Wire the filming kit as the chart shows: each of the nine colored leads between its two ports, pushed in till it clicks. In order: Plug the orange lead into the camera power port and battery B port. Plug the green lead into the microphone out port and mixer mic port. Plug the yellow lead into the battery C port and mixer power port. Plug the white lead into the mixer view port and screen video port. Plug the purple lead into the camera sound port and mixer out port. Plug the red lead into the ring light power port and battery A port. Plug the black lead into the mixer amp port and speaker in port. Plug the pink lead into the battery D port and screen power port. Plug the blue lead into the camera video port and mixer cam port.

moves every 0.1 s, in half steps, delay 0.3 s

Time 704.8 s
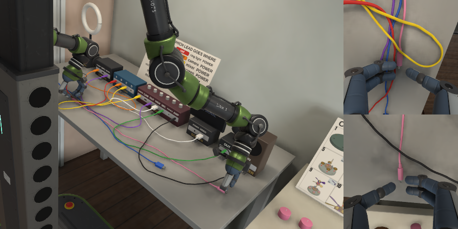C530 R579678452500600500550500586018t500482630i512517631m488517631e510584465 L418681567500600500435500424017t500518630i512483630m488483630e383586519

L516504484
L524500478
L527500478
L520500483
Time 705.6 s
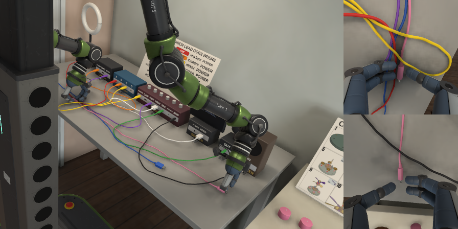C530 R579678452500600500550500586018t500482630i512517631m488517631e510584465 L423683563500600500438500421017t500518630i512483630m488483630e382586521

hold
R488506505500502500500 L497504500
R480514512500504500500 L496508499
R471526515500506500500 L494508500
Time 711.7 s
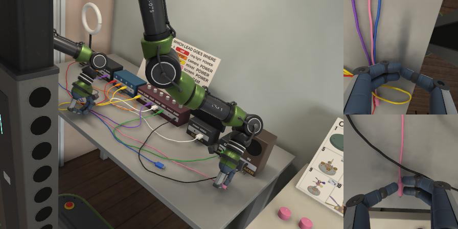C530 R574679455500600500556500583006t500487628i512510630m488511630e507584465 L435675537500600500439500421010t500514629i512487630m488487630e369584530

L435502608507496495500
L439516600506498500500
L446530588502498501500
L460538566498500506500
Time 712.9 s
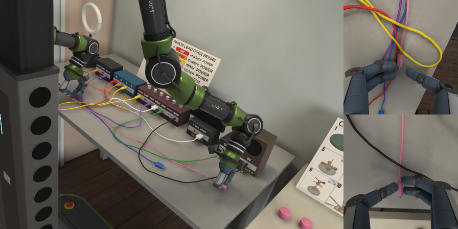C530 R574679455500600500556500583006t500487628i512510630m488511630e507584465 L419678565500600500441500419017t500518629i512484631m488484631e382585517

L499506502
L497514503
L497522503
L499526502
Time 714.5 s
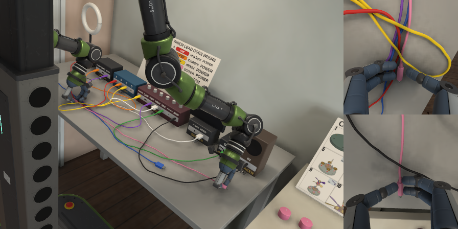C530 R574679455500600500556500583006t500487628i512510630m488511630e507584465 L423683563500600500441500419017t500518629i512484631m488484631e382586521

L497504500
L496508502
L496510502i500499500m500499500
L494510500
L494510500
L494510500t500496500i500502501m500502501
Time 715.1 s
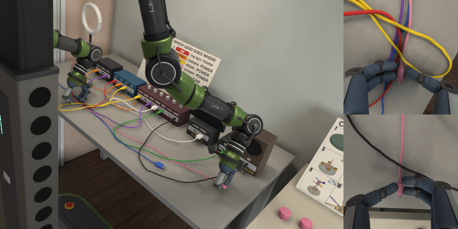C530 R574679455500600500556500583006t500487628i512510630m488511630e507584465 L423684563500600500441500419016t500518629i512484630m488484630e383586521

L494510500i500503502m500503502
Lt500496501
Lt500496501i500503502m500503502
Lt500496501i500498502m500498502
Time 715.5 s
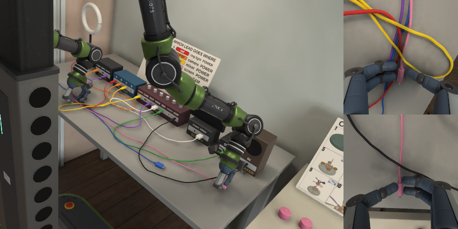C530 R574679454500600500556500583006t500487628i512510630m488511630e507584465 L423684563500600500441501419012t500515629i512486629m488486629e383586522

Lt500499500i500499501m500499501
Lt500498498i500502500m500502500
L491512498t500497498i500504500m500504500
Lt500496498i500504500m500505500
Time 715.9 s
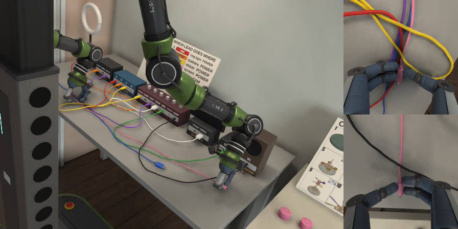C530 R574679455500600500556500583006t500487628i512510630m488511630e507584465 L424684563500600500441501419008t500512629i512486629m488486629e383586521

Lt500496498m500504500
Li500503500
hold
hold
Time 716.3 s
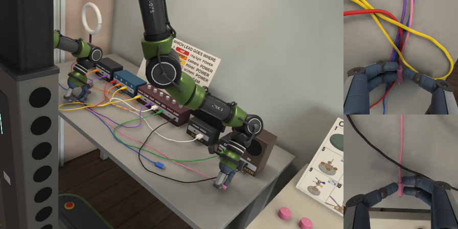C530 R574679455500600500556500583006t500487628i512510630m488511630e507584465 L424684564501600501441501419006t500511628i512488629m488487629e383586522

L491508495
L491504495
hold
L493502496
L493498496
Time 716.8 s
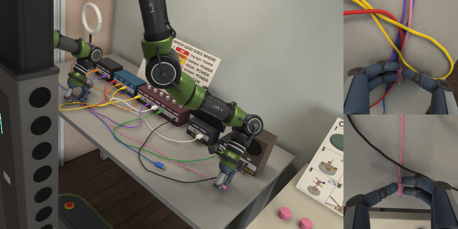C530 R574679455500600500556500583006t500487628i512510630m488511630e507585465 L424684564501600501441501419006t500510628i512488628m488487629e383586521

L494494498
L494488498t500499499i500501500m500502500
L498480499i500501500
L498476499
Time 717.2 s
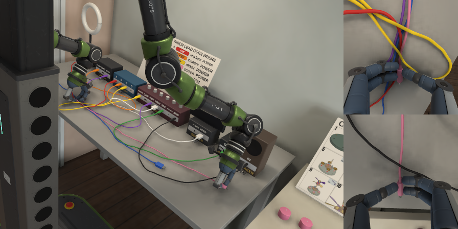C530 R574679455500600500556500583006t500487628i512510630m488511630e507585465 L423684563500600500441500419005t500510628i512488629m488487630e382586521

L498476499
Lt500498500i500501500m500502500
Lt500499502i500502501m500502501
Lt500498502i500503501m500504501
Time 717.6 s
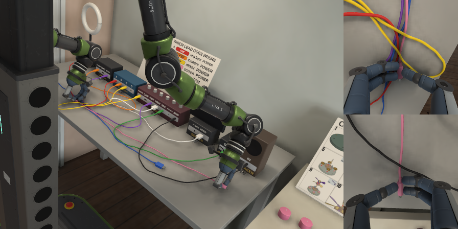C530 R574679455500600500556500583006t500487628i512510630m488511630e507584465 L423681563500600500441500419003t500510627i512489629m488489630e381586520

Lt500497502i500504501m500504501
Lt500497501i500504500m500505500
Lt500499500i500501500m500501500
Lt500497498i500502499m500502499
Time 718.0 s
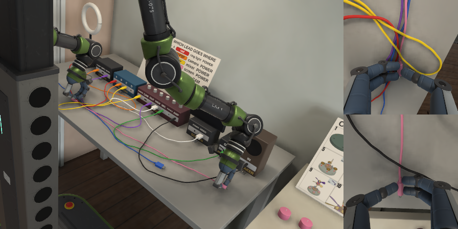C530 R574679455500600500556500583006t500487628i512510630m488511630e507584465 L423679563500600500441500419000t500507629i512492630m488492631e381586520

Lt500495497i500503498m500503498
Lt500495497i500504498m500504498
L493498502t500500499i500500499m500500499
L490496505t500508501i500493501m500493501
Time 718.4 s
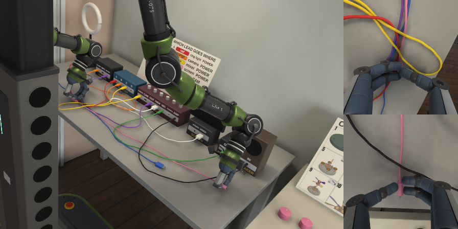C530 R574679455500600500556500583006t500487628i512510630m488511630e507584465 L423679563500600500441500419000t500504628i512495630m488495630e381586520

L484494510t500513501i500489501m500489501
L478494513t500512501i500490501m500490501
L480496512
L482496509
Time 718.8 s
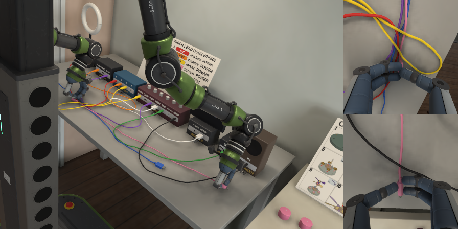C530 R574679455500600500556500583006t500487628i512510630m488511630e507584465 L422679564500600500441500419003t500510629i512490630m488490630e382585519

L488496505
L490498505
L492498504
hold
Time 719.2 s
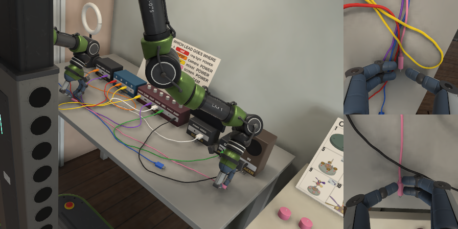C530 R574679455500600500556500583006t500487628i512510630m488511630e507584465 L419678566500600500442500419016t500517629i512484630m488484631e382585518

hold
hold
hold
L500506497500496500500
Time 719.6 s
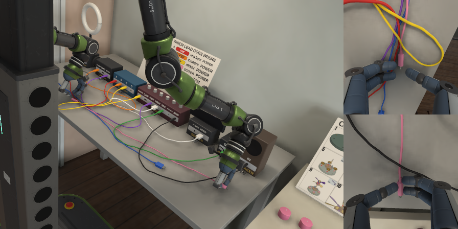C530 R574679455500600500556500583006t500487628i512510630m488511630e507584465 L418678566500600500442500419017t500518629i512484630m488484631e383585517

L500514497500494500500
L503524497500492500500
L500528497500490500500
L501524498500490500500
L500516497500492500500
L512508492501494498500
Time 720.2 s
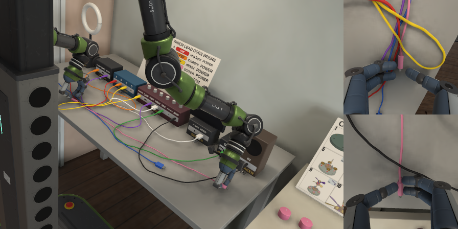C530 R574679455500600500556500583006t500487628i512510630m488511630e507584465 L419682566500600500446500416017t500518629i512484630m488484631e383586518

L520504486
L521502484
L515500489
L508500494
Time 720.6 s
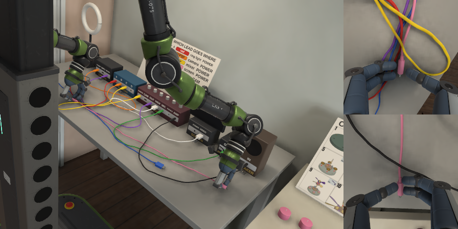C530 R574679455500600500556500583006t500487628i512510630m488511630e507584465 L420683565500600501448500414017t500518629i512484630m488484631e384586520

Lm500499500
hold
hold
L496504499500502500500
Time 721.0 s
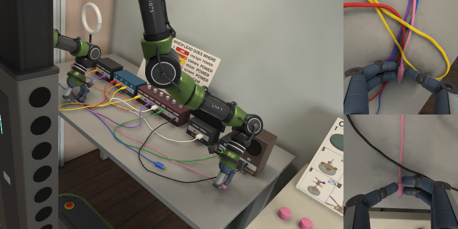C530 R574679455500600500556500583006t500487628i512510630m488511630e507584465 L423683563500600501448500414017t500518629i512484630m488484631e383586520

L496508499
L496510499500504500500
L494510498
L495510496
L495510496t500496501i500503502m500503502
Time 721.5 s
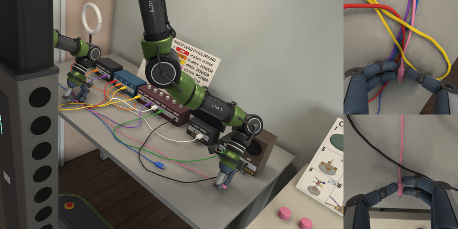C530 R574679455500600500556500583006t500487628i512510630m488511630e507584465 L423684563500600501448501415017t500518629i512484630m488484630e383586521

Lm500503502
Lt500496500i500500501m500504501
Lt500495500i500498501m500498501
Lt500495500m500498501
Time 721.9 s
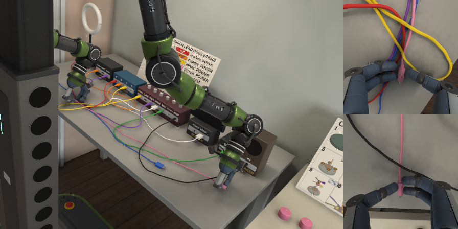C530 R574679455500600500556500583006t500487628i512510630m488511630e507584465 L423684564500600501447501415013t500515629i512485629m488485630e383586521

Lt500501500i500499501m500500501
Lt500500499i500502501m500503500
Lt500498498i500504500m500505500
Lt500496498i500504500m500505500
